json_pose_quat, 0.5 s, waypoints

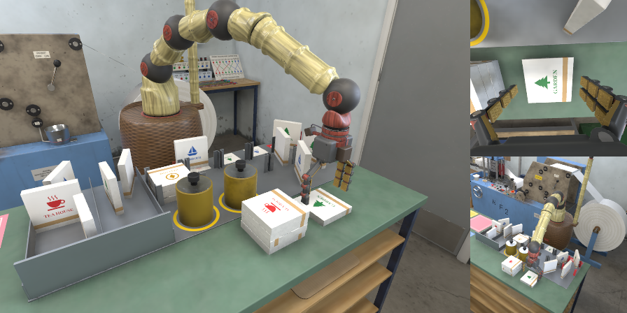R 795 207 45, 0 0 -100, 0 100 0, 132. Base. Camera 1180 -327 456, -76 48 -43, 53 85 1
{"arm": {"position": [0.795, 0.207, 0.045], "rotation": [0.000, 0.001, -1.000, 0.000], "gripper": 0.132}, "base": [0.000, 0.000, 0.000]}

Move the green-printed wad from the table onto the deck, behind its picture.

{"arm": {"position": [0.795, 0.207, 0.016], "gripper": 0.092}}
